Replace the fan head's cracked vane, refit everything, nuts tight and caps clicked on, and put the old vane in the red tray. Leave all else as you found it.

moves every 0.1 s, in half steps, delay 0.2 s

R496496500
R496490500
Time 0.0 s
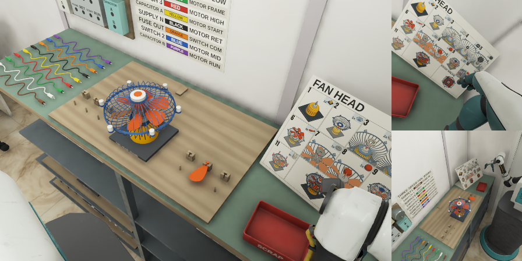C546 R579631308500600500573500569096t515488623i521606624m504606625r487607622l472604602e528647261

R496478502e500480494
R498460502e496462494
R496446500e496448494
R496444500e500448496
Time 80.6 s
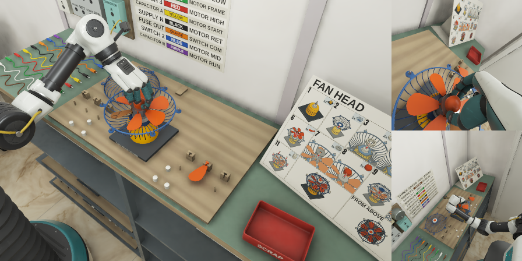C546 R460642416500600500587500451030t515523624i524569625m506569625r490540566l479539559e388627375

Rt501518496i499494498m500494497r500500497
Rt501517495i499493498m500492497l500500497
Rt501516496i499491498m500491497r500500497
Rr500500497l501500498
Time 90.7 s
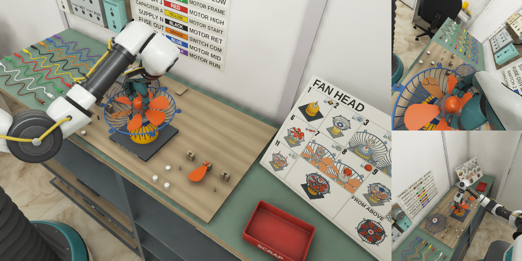C546 R460642416500600500439500579040t515519625i523574625m506574625r490541564l478540556e418612349

R494496498500598500500l501500502
R494496500502600500500
R496496502502602498500
R496498504500602498500l500499501
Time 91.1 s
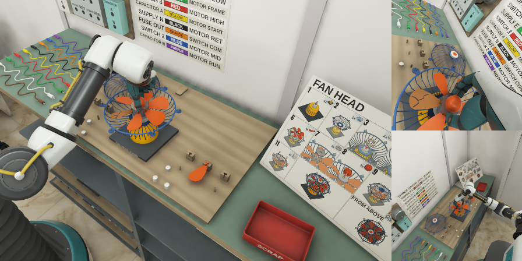C546 R460642415500600500505500600039t515520625i523574625m506574625r490540566l478540558e414618332

R498498504500602500500
R498498502500602500500
R498498500498604500500
R498498500498608500500
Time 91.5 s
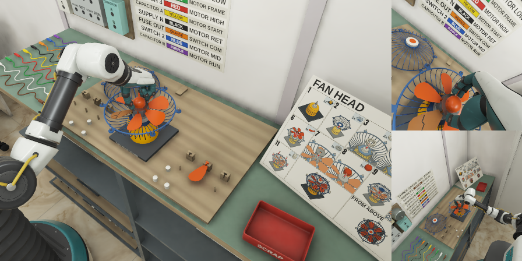C546 R459642416500600501572500570039t515520625i523574625m506574625r490540566l478539559e401630340

R498498502498612500500t500506500i500496500m500495500
R496498502496614500500
R496498502496606500500t500506500i500495500m500495500
R496496502496584500500t501500500i500496500m500495500
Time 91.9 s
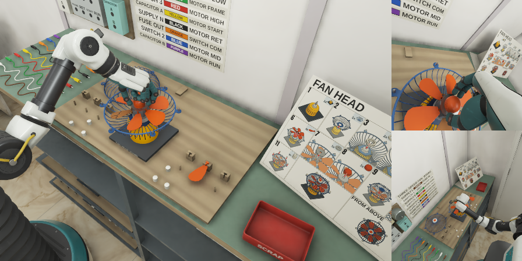C546 R460642416500600501600500495033t515523625i523571625m506571625r490540566l478539559e388632364

R496496500498554500500i500495500m500495500
R496496498498502500500t501503499i500499500m500499500
R496498498498456502500t501511497i500498499m500497498r500500499l501500499
R496498498498418502500t501518495i499495498m500495497r500500497l501500497
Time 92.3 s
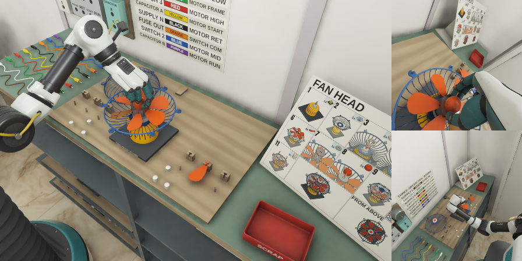C546 R460642416500600500591500459030t515523625i524568626m507568626r490540566l478539559e387629373

R496496498500396500500t500517496m500494498
R498496498500388498500t499517496i499493499m499493498r500500497
R498496500500388500500i499492498r500500497l501501498
R498496500502392500500m500492497l501501498
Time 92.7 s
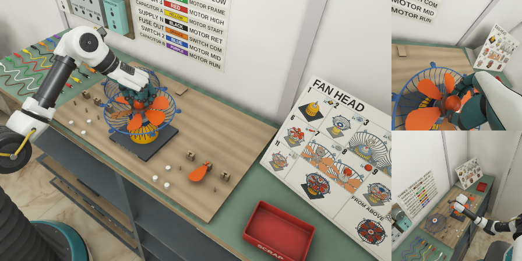C546 R459642416500600499596500527027t516526624i524569625m506568625r490540563l479539556e391633356

R498496500502396500500r500500497l500501498
R498496500500396500500
R496496500500398502500r500500497l500500498
R496496500502396502500
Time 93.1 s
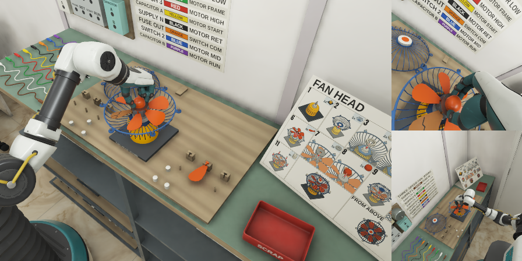C546 R460642416501600499549501587027t515526624i524568625m506568625r490540560l479540554e406626335

R498496500502396502500r500501498l500501498
R498494500502398502500
R496496500500396502500
R496496502500404502500t500509498i499496499m500495499
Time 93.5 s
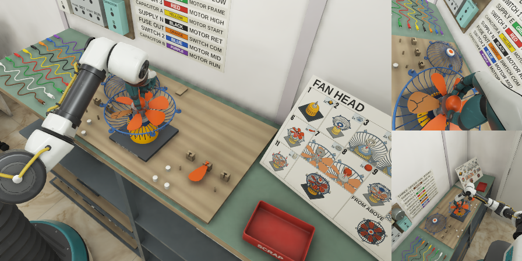C546 R460642415501600499476501597027t514527624i524568625m506568625r491541558l479541552e416616337

R496494502500424500500t500501500i500499500m500499500r500499500l500499500
R496494500502460500500t500498500i500502500m500502500
R496496498500508500500t500497500i500504500m500505500
R496496498500552500500t500497500i500505500m500505500
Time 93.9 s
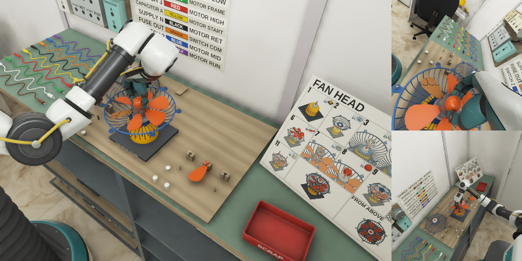C546 R460642416500600500429500571030t515524625i524569625m506568625r491540558l478540552e419610353

R496496498500582500500i500502500
R496496498500596500500t500498500r500500501l501500501
R498496500500602500500i500501500r500500503l500500503
R498496502502602498500t500499500r500499504l500499503
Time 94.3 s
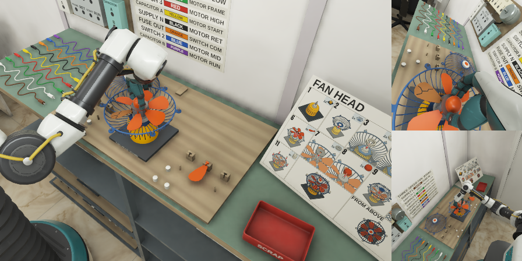C546 R459642415500600499475501597037t514521625i524572625m506573625r491540558l478540552e417616337

R496496502502602498500r499501505l500499505
R496498502500602500500r499501504
R498498502500602500500r500501503l501500504
R498498502498602498500t501499500r500500502
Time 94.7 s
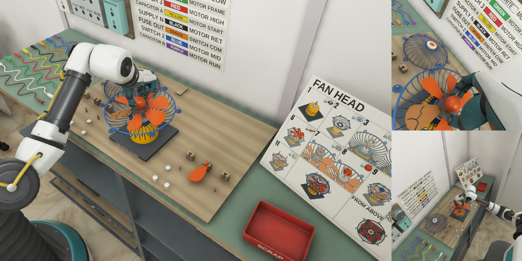C546 R459642415499600500548500587038t514520625i524574625m506573625r490540563l478539557e407625334

R498498500498606498500r500500502
R498498500498608500500t500502500m500499500l500500501
R496498502498612500500t500506500i500496500m500495500
R496498502496614500500
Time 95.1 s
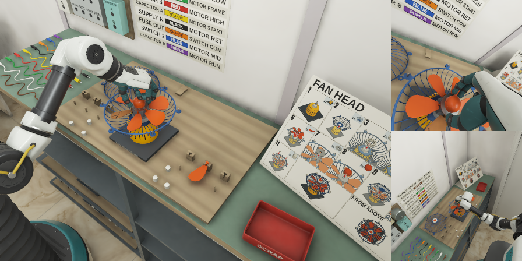C546 R460642415499600501596500528039t515520625i524574625m506573625r490541566l479539559e392633354

R496496502496598500500t500505500i500496500m500495500
R496494500496574500500t501500500i500496500m500495500
R496496500498532500500t501500500i500496500m499500500
R498496500498484500500i500499501
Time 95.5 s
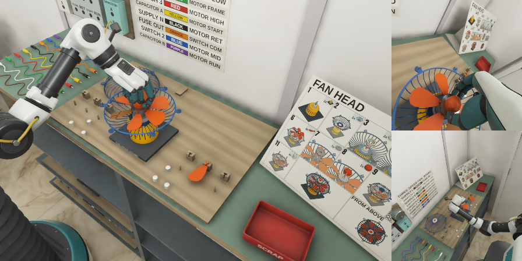C546 R460642416500600501591500459030t514524625i524569625m506569626r490541566l479539560e388629373

R496496498498438500500t501509498i500499499m500497498r500500499l500500499
R496496498500408500500t501516497i499496499m500493498r500500497l500500497
R496496498500392500500t500518496i499494498m500492498l501500497
R498496500500388500500t499518495i499492498m500492497r500500497
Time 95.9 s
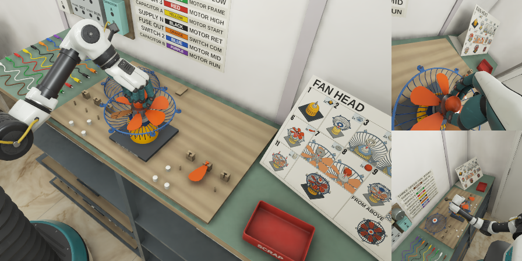C546 R459642416500600500600500494028t516525624i524569625m506568625r490541565l479539559e388632365

R498496500500388500500t499517495m500491497r500500497l501501497
R498496500502392500500
R498496500502394500500r500500497
R496496500500396500500r500500497l500500498
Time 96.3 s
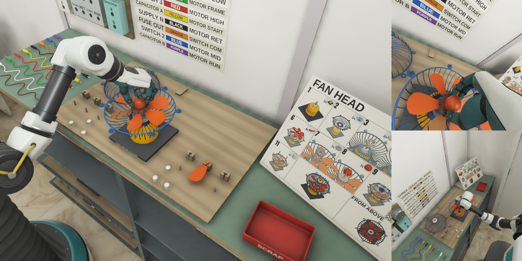C546 R460642416500600499573500568027t516526624i524568625m506567625r490541561l479540555e400630342

R496496500500398502500
R498496500502398502500t499516495r500501497l500500498
R498496500502398502500
R498496500502396502500
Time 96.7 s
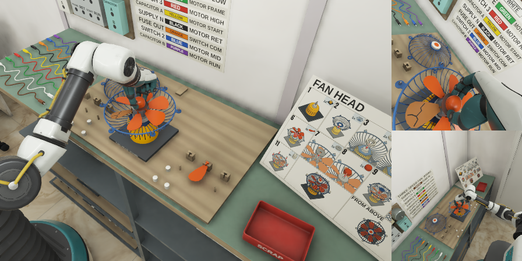C546 R460642416501600499506501600027t515526624i524568625m506568625r490541558l479540553e414619332

R498496500500398502500t499513497i499494499m500493498l500501499
R496494500500414500500t500506499i500497500m500497499
R496494500500434500500t500499500i500501500m500501500r500500501l500500501
R496496500500478500500t500498500i500503500m500503500l500499501
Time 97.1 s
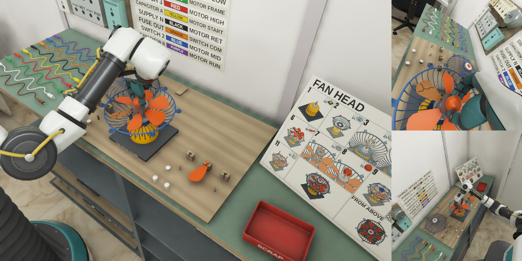C546 R460642416500600500439500579027t515526624i524568625m506568625r490541557l478541552e418612349

R496496500500526500500t500496500i500505500m500505500
R496496496500566500500i500504500
R496496498500590500500i500501500
R496496500500600498500t500498500i500501500r500500502l501500502
